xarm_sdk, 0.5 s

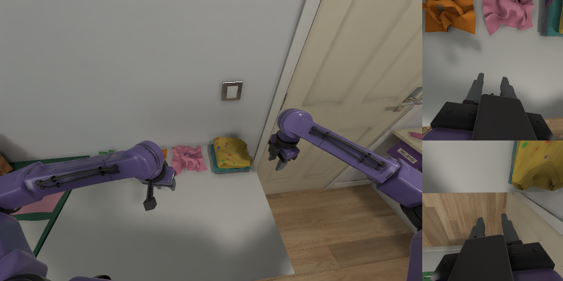R 518 -208 958, 6 -6 -100, 92 40 3, 39. L 385 192 949, 20 0 -98, -1 -100 0, 39. Base. Head 6 46. Camera 130 8 1455, 69 7 -72, 10 -100 0
right.set_servo_cartesian([518.3, -207.6, 958.2, 178.3, 4.3, 113.5])
right.set_gripper_position(350)
left.set_servo_cartesian([385.5, 192.3, 949.2, -179.8, -11.8, -0.7])
left.set_gripper_position(355)
base.move(0.0, 0.0, 0.0)
head.move(5.7, 45.8)

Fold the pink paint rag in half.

right.set_servo_cartesian([492.7, -210.7, 952.4, 179.9, 0.3, 99.2])
left.set_servo_cartesian([385.0, 261.0, 933.8, -179.7, -10.2, -6.4])
